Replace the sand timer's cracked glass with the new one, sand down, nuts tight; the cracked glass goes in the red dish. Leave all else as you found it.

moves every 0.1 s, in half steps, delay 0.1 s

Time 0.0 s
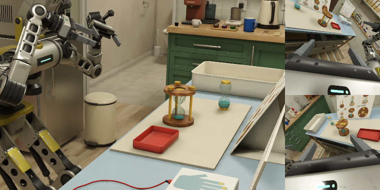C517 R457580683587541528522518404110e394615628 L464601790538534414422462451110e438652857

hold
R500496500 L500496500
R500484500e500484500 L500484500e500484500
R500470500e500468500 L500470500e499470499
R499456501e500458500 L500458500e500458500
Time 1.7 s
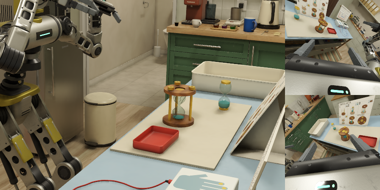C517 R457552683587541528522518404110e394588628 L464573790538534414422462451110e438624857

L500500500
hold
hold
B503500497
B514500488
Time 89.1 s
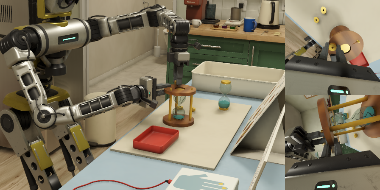C517 R530628696579500562500600500012e417648655 L538625700500600500536500407024e518569770

L500500500500386500500
L500500500500386500500
L500498500500392500500
L500496500500432500500
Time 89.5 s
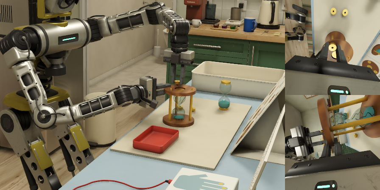C517 R530628696579500562500600500012e417648655 L538625700500600500595500468024e518566769

L500492500500476500500
hold
hold
hold
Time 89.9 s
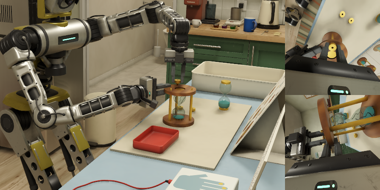C517 R530628696579500562500600500012e417648655 L538624700500600500600500498024e517565769

L500482500
L503466500500504500500
L510464505500522500500
L525474512500546500500
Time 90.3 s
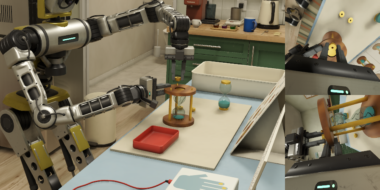C517 R530628696579500562500600500012e417648655 L538620700500600500600500496024e517563769

L553486525500570500500
L575498534500588500500
L583508540500598500500
R500498500 L581514540500600500500
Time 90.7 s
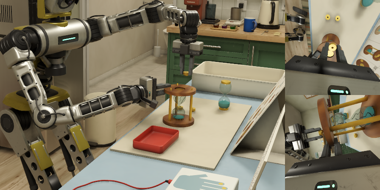C517 R530628696579500562500600500012e417648655 L548616705500600500586500449024e517565770

R500488500 L568526532500602500500
R500478500 L554540526499602499500
R500472500 L539558518499602499500
R500472500 L525572512499602499500
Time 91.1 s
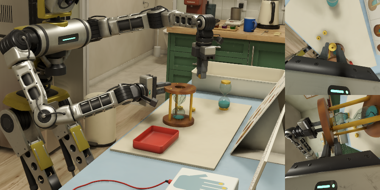C517 R530626696579500562500600500012e418647654 L564622712499600500528500404024e519572769

R500474500 L513586505499602499500
R499476501 L504594502499600499500e506538503
R500486500 L500596500500590500500
L499590501500572500500
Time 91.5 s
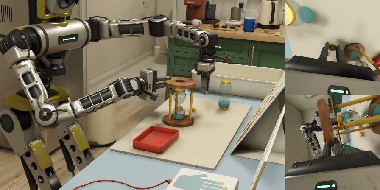C517 R530620696579500562500600500012e420645652 L567640714500600500453500412024e520581769

L500572500500542500500
L500550500
L499534499
L500524500
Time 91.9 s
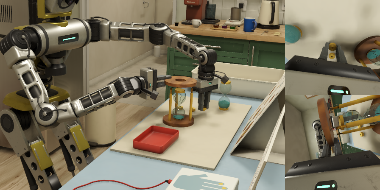C517 R530620696579500562500600500012e420645652 L567656714500600500426500433024e521588767

L500512500
hold
hold
R481498485 L500502500500500500516
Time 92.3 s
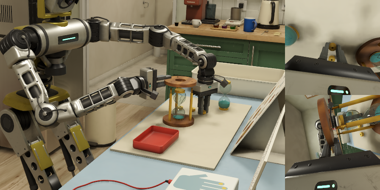C517 R530620696579500562500600500012e420645652 L567659714500600500426500433024e520590767

R460496466 L500498500
R446496441 L500476500
R445496423 L500446500
R455498411 L500420500
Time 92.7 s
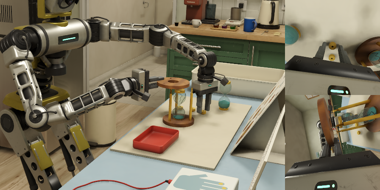C517 R521619686579500562500600500012e412646647 L567656714500600500426500433040e521589767

R470498400 L500402500500498500500
R478500394 L500394500
R483500393 L499394499500498500500
R484500395e492488480 L495394494497496500500
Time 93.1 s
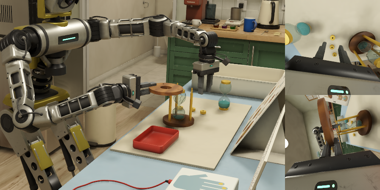C517 R514619664579500562500600500012e404644639 L567635714500600500427500432040e520580769

R483500396 L488400487494496497507
R484500398 L467424468489496488500
R484500395 L445454447482496481500
R484502395 L433488437477496475500e497480544
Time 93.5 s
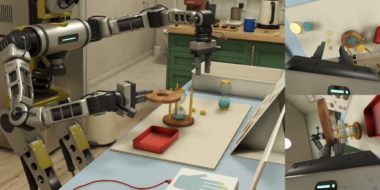C517 R510619642578500562500600500012e403640634 L562616709507600494429500430047e519570771

R484500395 L427510434476496474500
R484500400 L427520434474498475500
R484502406 L432520435474498478500
R489500426 L447516451482498484500
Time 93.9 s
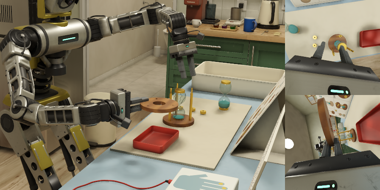C517 R506620619578500562500600500012e406632628 L546617694526593476431501428047e518568779

R493498452 L463510469488498490500
R498500477 L482504484493500495500
hold
L500500500
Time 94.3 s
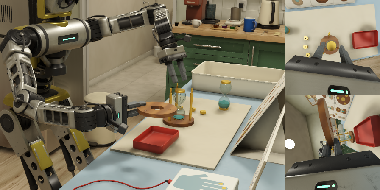C517 R505619610579500562500600500012e409626625 L540619688533589469431500427047e519568778

L500500500500500500500
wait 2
L500514503
L498530504
L497536503
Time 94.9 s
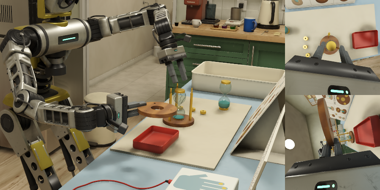C517 R505620610579500562500600500012e409626625 L540620688533589469431500427047e519569778

L499534501
L500530500
L500524500
L500514500
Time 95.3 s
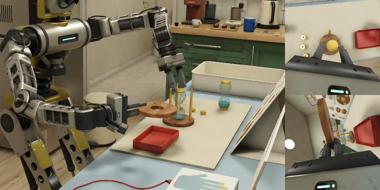C517 R505620610579500562500600500012e409626625 L539628689533589469431500427047e519572778

hold
hold
L500500500500500500489
hold
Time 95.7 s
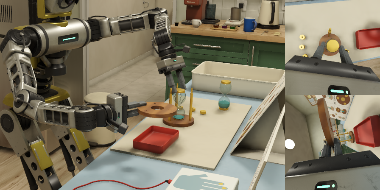C517 R505620610579500562500600500012e409626625 L539629689533589469431500427047e520573778

hold
hold
L500500500500500500496
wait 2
L500480500
L500456500e494474503
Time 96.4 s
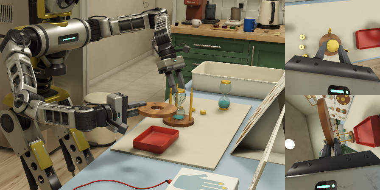C517 R505620610579500562500600500012e409626625 L539629689533589469431500427039e520573778

L500430500
L500410500500504500500
L499398499500508500500
L497394497500510500500
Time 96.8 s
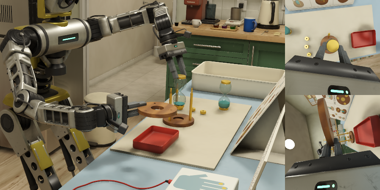C517 R505620610579500562500600500012e409626625 L539613689532589468430500429039e518567779

L493398487500514500500
L488406473500514500500
L477438440501514499500
L465472412501514499500e482478419
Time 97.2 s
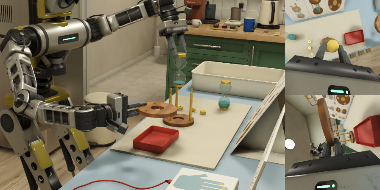C517 R505620610579500562500600500012e409626625 L537591684529589465423500436039e515559775

L460496401500514500500e481488412
L460502401497512500500e478496411
L460512401497512500500
L460522401499514499500
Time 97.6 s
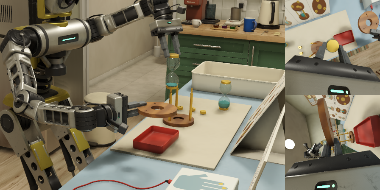C517 R505620610579500562500600500012e409626625 L528590663525589463417500444039e511556756

L461534405499512499500
L462542409499512499500
L466552414499512499500
L469562422499510499500
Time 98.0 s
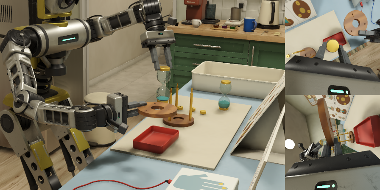C517 R505620610579500562500600500012e409626625 L520598642522589460412500452039e504560737

L481578450497506500500
L494588479
L500574497500502500500
L500550500
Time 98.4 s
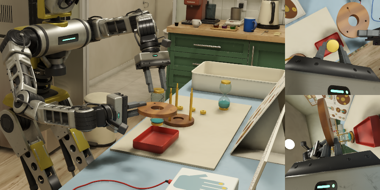C517 R505620610579500562500600500012e409626625 L516616633520589459410500456039e500570728

L499524501500500500500
hold
hold
hold
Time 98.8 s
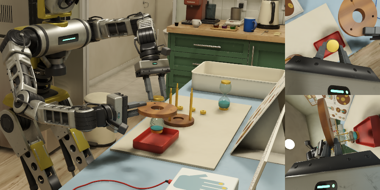C517 R505620610579500562500600500012e409626625 L516620633520589459410500456039e501573728

hold
L500520500
L500540500
L500542500
L500532500
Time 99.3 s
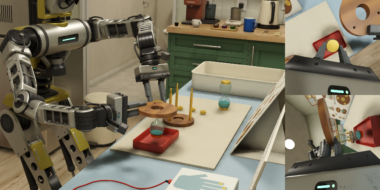C517 R505620610579500562500600500012e409626625 L516626633520589459410500456039e502575728

L500522500
L500518500
hold
L500502500
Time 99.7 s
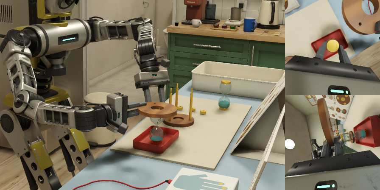C517 R505620610579500562500600500012e409626625 L516630633520589459410500456039e502577728

hold
hold
L500502500500500500517
hold
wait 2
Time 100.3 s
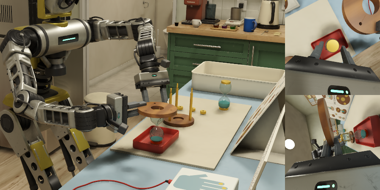C517 R505620610579500562500600500012e409626625 L516631633520589459410500456056e502578728

L500486500
L500462500501504499500
L504438507507516490500
L515422522514536479500
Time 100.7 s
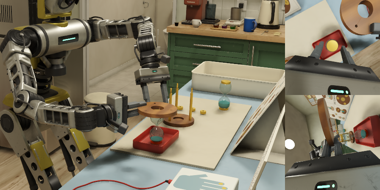C517 R505620610579500562500600500012e409626625 L516625633520589459409502459056e502576728

L532432544519550474500
L551464567521550472500
L563490583519548474500
L567500587521548475500
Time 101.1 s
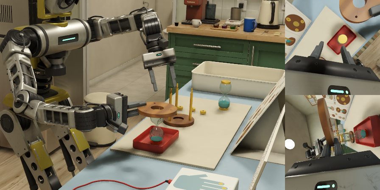C517 R505620610579500562500600500012e409626625 L525614644525590464403524494056e505568734

L565500587522548477500
L565500587522546480500
L566502589522546480500e524492570
L567502587522546480500
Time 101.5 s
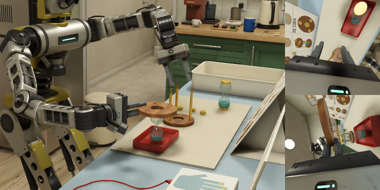C517 R505620610579500562500600500012e409626625 L539614664528591469413538532056e513567750

L566500586523546481500
L565500587525548480500
L565500587525548480500
L565500587525546483500
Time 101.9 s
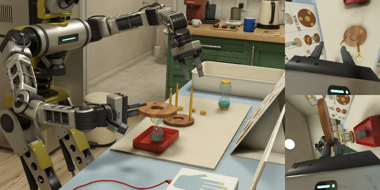C517 R505620610579500562500600500012e409626625 L554614683532591474438541567056e517567765

L565500587525546483500
L566500586525548483500
L566500586526548484500
L566500589527546485500
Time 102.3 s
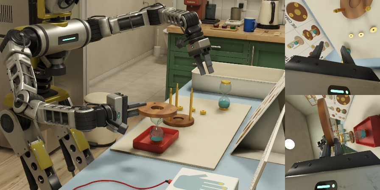C517 R505620610579500562500600500012e409626625 L569614702536591479471533590056e519569778

L566500589527546485500
L565500587527546485500e496500534
L563504583527546485500
L561508580526544487500
